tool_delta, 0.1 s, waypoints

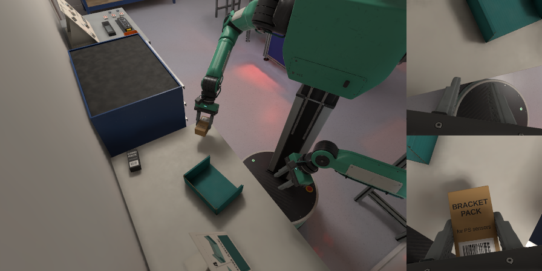R -9 841 780, -17 89 -42, -92 0 39, 55. L 285 781 429, -46 89 3, -13 -10 99, 40. Camera 927, -1 76 65, 100 1 0

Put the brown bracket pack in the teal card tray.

R552473484507501483490 L500500500501500500500
